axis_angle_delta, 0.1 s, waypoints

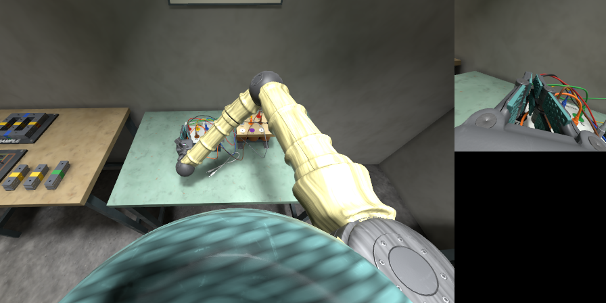R 797 20 155, 99 -15 5, -15 -99 2, 7. Base. Head -16 53. Camera 121 -21 809, 58 -17 -80, -28 -96 0

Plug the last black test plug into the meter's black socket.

position: 0.0 0.0 -1.2; rotation: 0.20 0.77 -0.61 0.8; gripper: 0.8
base: 0.0 0.0 0.0
head: 0.9 -0.2
